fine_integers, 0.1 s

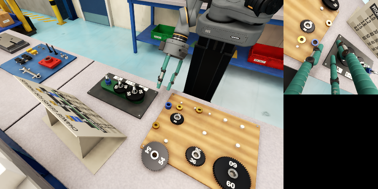R 516 -78 953, 59 1 -80, 80 -11 59, 48. Base. Camera 947 140 1436, -52 -41 -75, -58 81 -5
51574,-7782,95325,19655,17698,6538,4752,0,0,0

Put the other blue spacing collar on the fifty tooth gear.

50978,-4094,92695,18404,18915,6602,4753,0,2,0
